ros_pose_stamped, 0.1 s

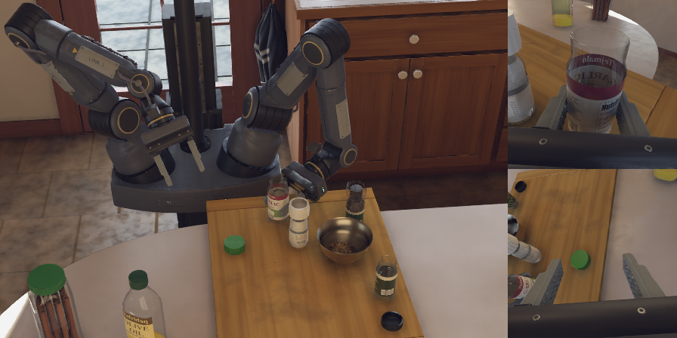R 389 -14 210, 63 36 -69, 25 -93 -26, 69. L 350 198 68, 58 -77 -25, -80 -60 0, 49. Camera 1830 71 1303, -80 4 -60, 7 100 -2
right_pose: {position: {x: 0.3889, y: -0.0138, z: 0.2104}, orientation: {x: -0.917, y: -0.072, z: -0.354, w: 0.167}}
right_gripper: {position: 0.0686}
left_pose: {position: {x: 0.3495, y: 0.1976, z: 0.0676}, orientation: {x: 0.709, y: -0.353, z: 0.546, w: 0.274}}
left_gripper: {position: 0.0486}

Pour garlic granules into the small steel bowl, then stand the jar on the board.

right_pose: {position: {x: 0.3884, y: -0.0142, z: 0.2105}, orientation: {x: -0.917, y: -0.072, z: -0.354, w: 0.167}}
left_pose: {position: {x: 0.3494, y: 0.1973, z: 0.0638}, orientation: {x: 0.709, y: -0.354, z: 0.545, w: 0.274}}
left_gripper: {position: 0.0386}
